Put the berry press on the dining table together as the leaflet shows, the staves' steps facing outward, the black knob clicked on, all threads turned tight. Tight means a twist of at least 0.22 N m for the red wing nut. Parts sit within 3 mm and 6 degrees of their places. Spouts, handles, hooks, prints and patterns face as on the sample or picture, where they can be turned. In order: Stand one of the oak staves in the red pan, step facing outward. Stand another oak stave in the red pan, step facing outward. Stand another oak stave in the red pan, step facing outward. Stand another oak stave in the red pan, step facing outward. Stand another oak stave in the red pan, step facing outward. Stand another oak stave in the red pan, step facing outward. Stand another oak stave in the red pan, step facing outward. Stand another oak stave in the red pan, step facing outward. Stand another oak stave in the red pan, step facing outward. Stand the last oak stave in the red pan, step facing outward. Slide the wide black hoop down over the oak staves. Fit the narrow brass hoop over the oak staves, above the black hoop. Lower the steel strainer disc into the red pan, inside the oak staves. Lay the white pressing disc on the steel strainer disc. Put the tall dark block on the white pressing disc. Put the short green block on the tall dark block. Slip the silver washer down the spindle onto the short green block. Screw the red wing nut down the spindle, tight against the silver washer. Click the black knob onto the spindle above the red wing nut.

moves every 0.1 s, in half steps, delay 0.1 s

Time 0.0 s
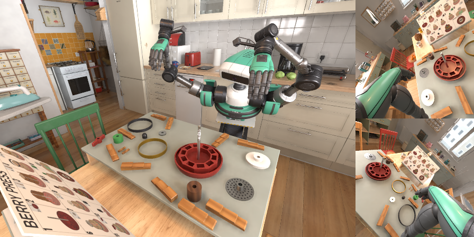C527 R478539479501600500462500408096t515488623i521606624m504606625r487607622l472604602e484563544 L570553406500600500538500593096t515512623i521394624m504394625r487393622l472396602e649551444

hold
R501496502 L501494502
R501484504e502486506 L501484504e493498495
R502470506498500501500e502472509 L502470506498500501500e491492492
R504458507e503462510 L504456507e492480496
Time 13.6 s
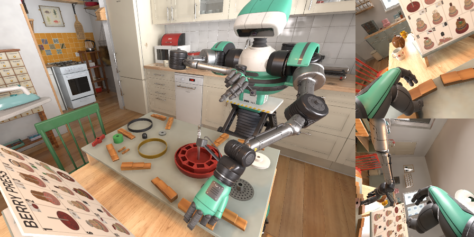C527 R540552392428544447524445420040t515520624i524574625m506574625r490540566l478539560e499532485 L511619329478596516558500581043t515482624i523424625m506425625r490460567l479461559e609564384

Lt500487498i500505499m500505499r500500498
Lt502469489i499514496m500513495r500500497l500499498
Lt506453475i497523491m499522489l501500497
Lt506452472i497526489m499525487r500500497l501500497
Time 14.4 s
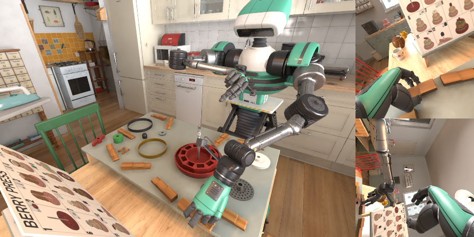C527 R540552392428544447524445420040t515520624i524574625m506574625r490540566l478539560e499532485 L510620329478596516558500581021t515471624i530437624m510434624r490460562l479460555e609564384

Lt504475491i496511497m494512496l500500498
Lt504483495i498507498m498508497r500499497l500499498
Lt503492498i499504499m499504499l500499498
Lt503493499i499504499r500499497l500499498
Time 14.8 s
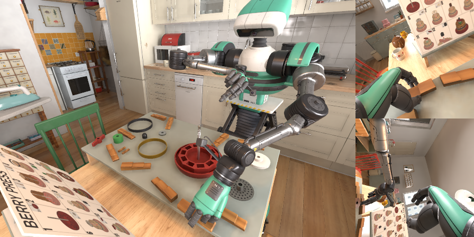C527 R540552392428544447524445420040t515520624i524574625m506574625r490540566l478539560e499532485 L510619329478596516558500581022t515471624i524434625m506434625r491460558l479460553e609564384

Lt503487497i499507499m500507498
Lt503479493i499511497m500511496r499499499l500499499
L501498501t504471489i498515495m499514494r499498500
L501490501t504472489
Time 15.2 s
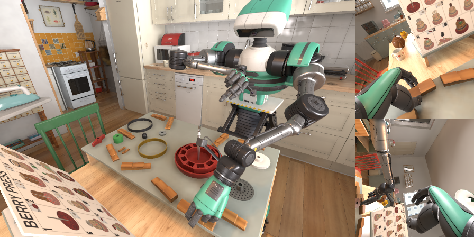C527 R540552392428544447524445420040t515520624i524574625m506574625r490540566l478539560e499532485 L511619329478596516558500581023t516472624i523434625m506434625r490459556l478459551e609564384

L503472503503498500500t503474491i499514496m499513495r500498500
L506448506508492497500t502481494i499511497m500510497
L514424511517482494500m500509497
L524404518525472492500t501481494i499510497
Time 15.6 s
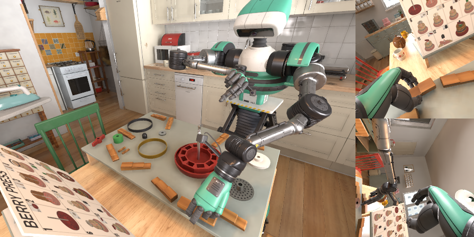C527 R540552392428544447524445420040t515520624i524574625m506574625r490540566l478539560e499532485 L511614330478596518556497583022t517472624i523434625m506435625r490457556l478458551e610563382

L532394527534462489500t501483495i499509497m500508497e513456479
L539386531542456486500t501482495i499510497m500509497e504448482
L542386534547452485500t501480494i499511497e496446487
L544384536547450485500t501478493m500510496
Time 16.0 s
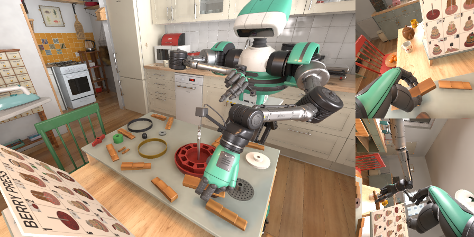C527 R540552392428544447524445420040t515520624i524574625m506574625r490540566l478539560e499533485 L517594335478592533533475591023t517472624i523434625m506435625r490457556l478458551e613555378

L542386540545450483500
L542388543544450479500t501479493
L537402548541448476500t501479494
L528420560540448475500
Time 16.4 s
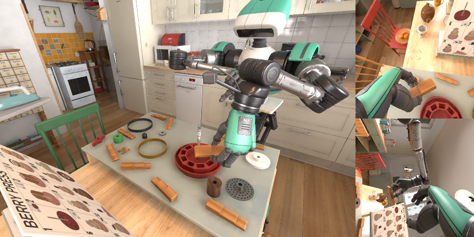C527 R540552392428544447524445420040t515520624i524574625m506574625r490540566l478539560e499533485 L526570343472581552496445584023t516472624i523434625m507435625r490457556l478458551e611545377

L514450576538448473500e484464510
L501476592538448473500t501481494i499510497m499509496e497462503
L494500599534450475500e503472497
L491514596530456476500t501482495i499509498m499508497e501486499
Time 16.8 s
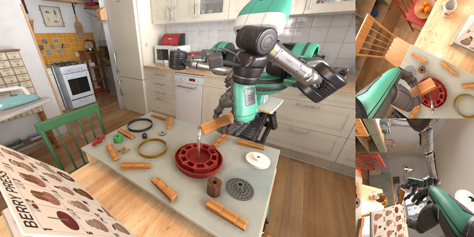C527 R540552392428544447524445420040t515520624i524574625m506574625r490540566l478539560e499533485 L528559358463572559458430558023t516472624i523434625m507435625r490457556l478458551e608537378

L490518578526466480500e499494501
L491514554518476487500e499498501
L494508531511486492500e500500503
L499504516t500485496i499508498m500507498e500494500
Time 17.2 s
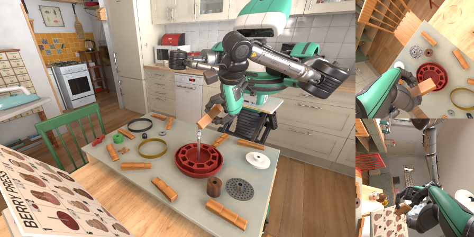C527 R540552392428544447524445420040t515520624i524574625m506574625r490540566l478539560e499533485 L526561374457567561437430533023t516472624i524434625m506435625r490457556l478458551e608535378

L499502507t500489497i499506498m500505498e500494500
Le500498500
hold
Lt500488497m500506498
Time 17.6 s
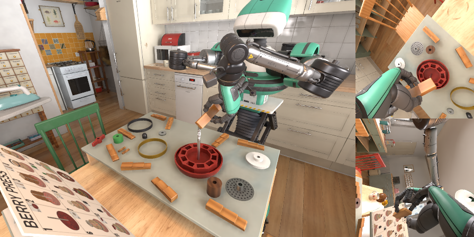C527 R540552392428544447524445420040t515520624i524574625m506574625r490540566l478539560e499533485 L526562376457566561435430530023t516473624i523434625m506434625r490457556l478458551e608534378

Lt501485496i499508498m500507498
R497502497t500505500i500495500m500495500 Lt501483495m500508497
R490508490
R480514483i500495500
R475518477501500499500t500504500i500495500m500495500e497504506 L500500500500498500500t501484496
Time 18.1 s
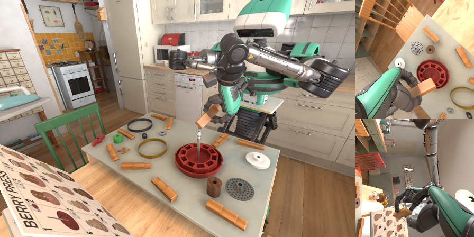C527 R539553391428544447524445420033t515523624i524571626m506571625r490540566l478539560e499533485 L526562376457566561435430530023t516472624i523434625m507434625r490457556l478458551e608534378

R476516479t500503500i500495500m500495500e499502504
R482510484t500503500i500494500m500495500e499502504
R489508491t500504500i500494500m500495500e497504503
Ri500494500m500495500 L501498501
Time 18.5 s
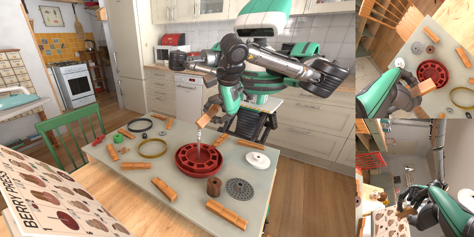C527 R535556387428545447524445420023t515527624i524565626m506565625r490540566l478539560e498534486 L526562376456566561435430529023t516472624i523434625m507435625r490457556l478458551e608534378

Rt500504500i500494500m500495500 Lt501485496m499507498
Rt500504500i500494500m500495500 Lt501486496
Rt500504500i500494500m500495500 Li500507498
Rt499504500i500494500m500495500
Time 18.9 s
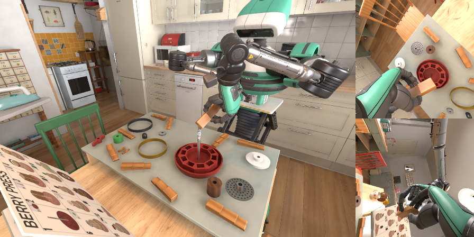C527 R534556386428545447524445420013t516531624i524558626m506559625r490540566l478539560e498534486 L526562376456566561435430529023t516472624i523434625m506434625r490457556l478458551e608535378

Rt499504500i500494499m500495500
Rt499500500i500499499m500495500
Rt500505499i499496499m500498499
Rt501515495i498492497m499496497r500500498l501501498 Lt500493498i499503499m500503498
